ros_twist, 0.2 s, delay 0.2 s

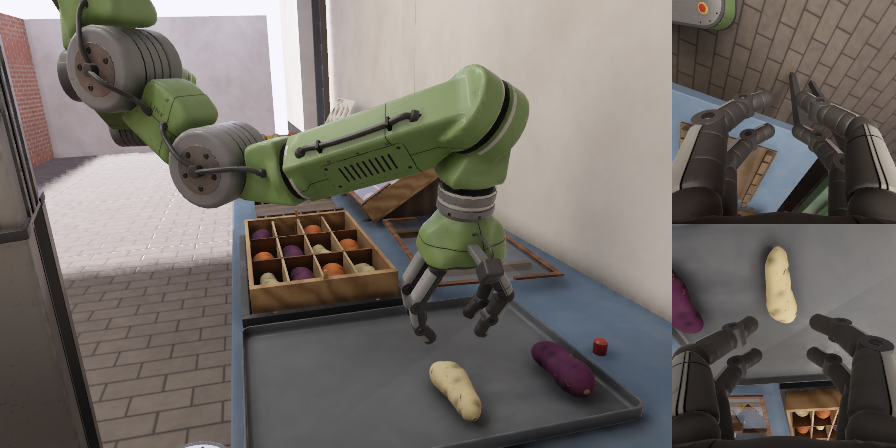R 396 -497 106, 6 16 -99, -94 33 0, 47, tips 18 -31 146, 18 32 147, -18 31 147, -18 -31 147. L 276 539 142, 0 0 -100, -12 99 0, 19, tips 19 17 146, 18 -17 146, -18 -17 146, -18 16 147. Base. Camera 54 -891 398, 42 86 -31, 89 -45 -4

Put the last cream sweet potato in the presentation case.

right_twist: {linear: {x: -0.001, y: -0.019, z: -0.083}, angular: {x: -0.02, y: -0.03, z: 0.11}}
right_gripper: {position: 0.047}
right_thumb: {thumb_x: 0.000, thumb_y: 0.000, thumb_z: 0.000}
right_index: {index_x: 0.000, index_y: 0.000, index_z: 0.000}
right_middle: {middle_x: 0.000, middle_y: 0.000, middle_z: 0.000}
right_ring: {ring_x: 0.000, ring_y: 0.000, ring_z: 0.000}
left_twist: {linear: {x: 0.000, y: 0.000, z: 0.000}, angular: {x: 0.00, y: 0.00, z: 0.00}}
left_gripper: {position: 0.019}
left_thumb: {thumb_x: 0.000, thumb_y: 0.000, thumb_z: 0.000}
left_index: {index_x: 0.000, index_y: 0.000, index_z: 0.000}
left_middle: {middle_x: 0.000, middle_y: 0.000, middle_z: 0.000}
left_ring: {ring_x: 0.000, ring_y: 0.000, ring_z: 0.000}
cmd_vel: {linear: {x: 0.000, y: 0.000}, angular: {z: 0.00}}
